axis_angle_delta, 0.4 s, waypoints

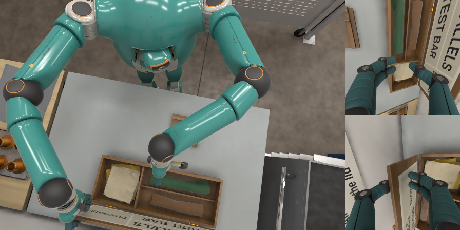R 710 -267 1099, 49 -13 -86, -84 21 -50, 25, tips 0 -22 143, 12 20 145, -12 20 145. L 588 8 1082, 37 -9 -92, 90 -22 38, 27, tips 0 22 145, 12 -21 147, -12 -22 147. Base. Camera 502 54 1804, -17 1 -99, 5 100 0

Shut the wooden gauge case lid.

right position: -2.1 0.5 -0.2; rotation: -0.02 -1.00 -0.03 0.6; gripper: 3.4; thumb: 0.0 -0.5 0.3; index: 0.0 0.5 0.2; middle: 0.0 0.4 0.2
left position: 0.0 0.0 0.0; gripper: 2.7; thumb: 0.0 0.0 0.0; index: 0.0 0.0 0.0; middle: 0.0 0.0 0.0
base: 0.0 0.0 0.0
